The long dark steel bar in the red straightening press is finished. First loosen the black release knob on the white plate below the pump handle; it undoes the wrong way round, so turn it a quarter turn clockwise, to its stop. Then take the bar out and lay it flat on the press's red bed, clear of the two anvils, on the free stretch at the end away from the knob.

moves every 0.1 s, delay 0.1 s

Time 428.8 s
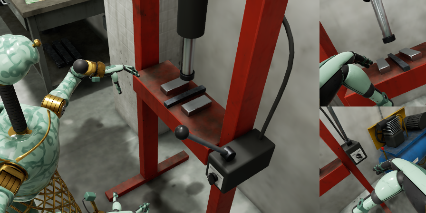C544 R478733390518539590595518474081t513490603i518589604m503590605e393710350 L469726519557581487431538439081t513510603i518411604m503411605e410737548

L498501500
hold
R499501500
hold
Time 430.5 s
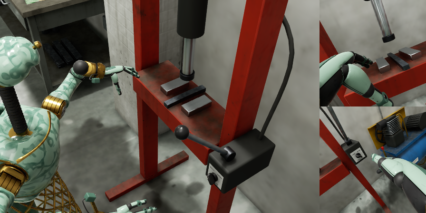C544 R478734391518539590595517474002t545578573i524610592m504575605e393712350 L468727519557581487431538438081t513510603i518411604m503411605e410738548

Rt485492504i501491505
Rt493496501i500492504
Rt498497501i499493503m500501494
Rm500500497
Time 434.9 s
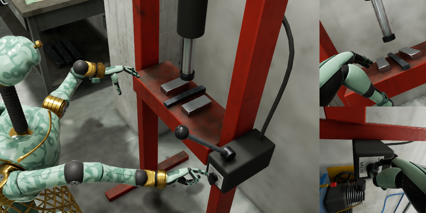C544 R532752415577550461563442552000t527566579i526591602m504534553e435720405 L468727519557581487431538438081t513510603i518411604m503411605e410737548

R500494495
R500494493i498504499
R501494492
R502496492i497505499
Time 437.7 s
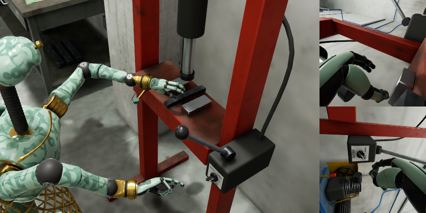C544 R509747401577550460563442552000t527566579i524592602m504534553e424699390 L518732510586550491460577549055t513495605i518427605m503427605e419730545

L495495507520509507500t500489500i500507500m500503500
L495497506523506509500t500498500i500503500m500503500
L496499505525502510500t500496500i500504500m500505500e505471489
L496502504525498511500t500498500i500502500m500501500
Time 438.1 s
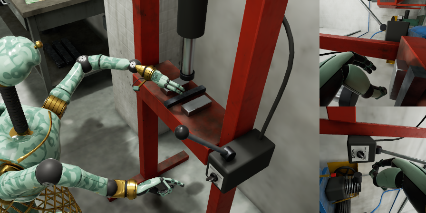C544 R509747401577549460563442551000t527566579i524592602m504534553e424699390 L517731514579562500460551576044t513488605i518432605m503430605e421720543

L497504503524495510500t500491499i500506500m500502500
L498506502521493508500t500499500i500501500m500502500
L498507500517493507500t500497500i500503500m500503500
L498505499514494505500t500504500i500498500m500502500
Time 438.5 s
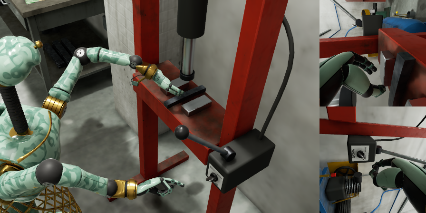C544 R509747401577550460563442551000t527566579i524592602m504534553e424699390 L517734517568568528449517584037t513484604i518436605m504433605e422705535

L498504499509496503500
L498501499504499501500
hold
hold
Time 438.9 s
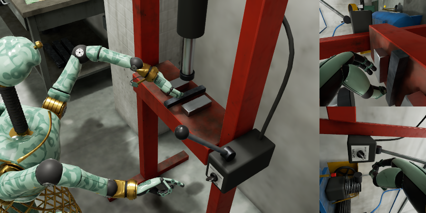C544 R509747401577550460563442551000t527566579i524592602m504534553e424699390 L516735517564567538445505583040t513487604i518435605m504434605e423698529

hold
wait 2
R498500498 L497500497
R497500497
hold
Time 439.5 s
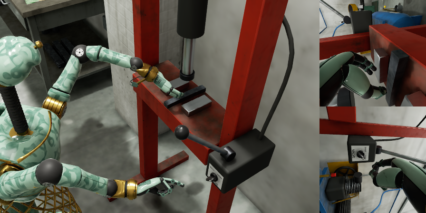C544 R509747401577550461563442551000t527566579i524592602m504534553e424699390 L516735517564567538445505583040t513487604i518434605m504434605e423698528

hold
hold
L508509505t500498500i500501500
L517518511t500494500i500504500m500502500
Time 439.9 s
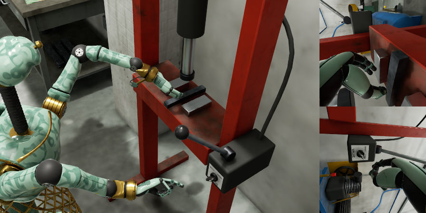C544 R509747401577550460563442551000t527566579i524592602m504534553e424699390 L516735517564567538445505583040t513487604i518434605m504434605e423698528

L518521513t500499500i500501500m500501500
L515519512t500495500i500504500m500502500
L511515509t500498500i500504500m500503500
L507510505t500496500i500506500m500505500
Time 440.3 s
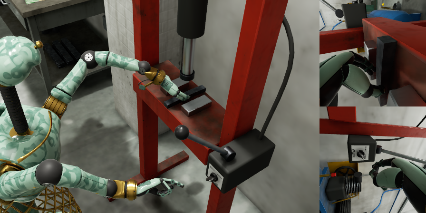C544 R509747401577550460563442552000t527566579i524592602m504534553e424699390 L524743522564567538445505583035t513484604i518437605m504436605e430707530

L502505501t500496500i500506500m500505500
L498502500500499500500t500496500i500506500m500505500
Lt500496500i500506500m500505500
L498501499t500496500i500503500m500505500
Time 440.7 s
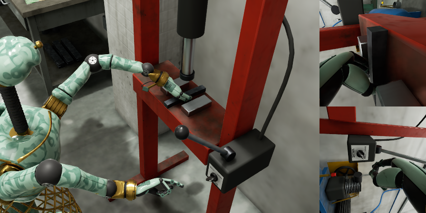C544 R509747401577550461563442551000t527566579i524592602m504534553e424699390 L527746524564567538444506583025t513480605i517443606m504441605e433710530

Lt500496499i500505498m500501499
Lt501485496i500511496m500504498
Lt502475491i500518494m500507497
Lt503472489i500519493m500509497
Li499520493m500509497
hold
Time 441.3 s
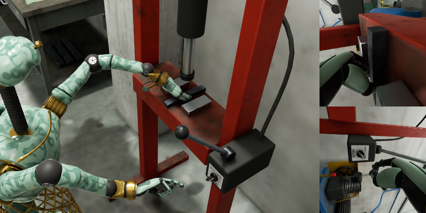C544 R509747401577550460563442552000t527566579i524592602m504534553e424699390 L527746524564567538444506583020t513477604i518445605m503444605e433710530

hold
hold
L498498499
L497496499
L493490496
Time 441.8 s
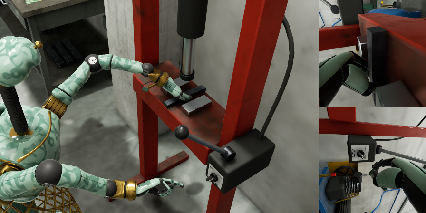C544 R509747401577550460563442551000t527566579i524592602m504534553e424699390 L527746524563567539444505583020t512477604i516445605m503444605e433710530

L488483493
L482475491
L476470491
R497499498 L477471492
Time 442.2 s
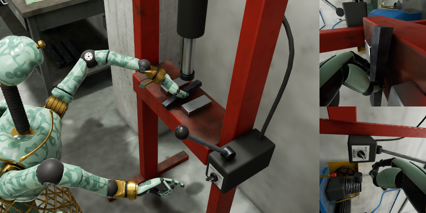C544 R509747401577550461563442552000t527566579i524592602m504534553e423699390 L522740522563567539444505583020t516477604i516445606m503445605e428705530

L481477495t498473489i501521492
L489487497
hold
hold
